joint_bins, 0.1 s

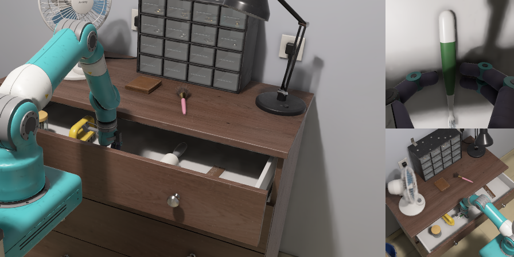R joints -5 65 87 -8 25 -1, 523 37 692, 12 0 -99, 99 0 12, 23, tips 0 -20 107, 10 17 109, -10 18 109. Torso joints 523. Camera -600 -616 1463, 85 29 -44, 36 -93 8

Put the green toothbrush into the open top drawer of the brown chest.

128 126 130 128 128 128 65 128 128 128 128 129 128 128 128 128 128
